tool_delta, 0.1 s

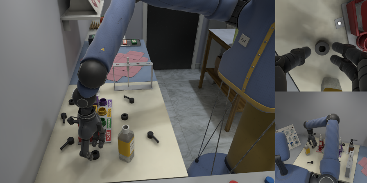R -175 663 574, 1 100 1, 28 -1 96, 42, tips 0 -33 177, 15 32 178, -15 32 178. Base. Camera 710, 0 55 83, 100 0 0

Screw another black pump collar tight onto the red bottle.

R500500521500500500501t500500500i500501500m500500500 B500500500
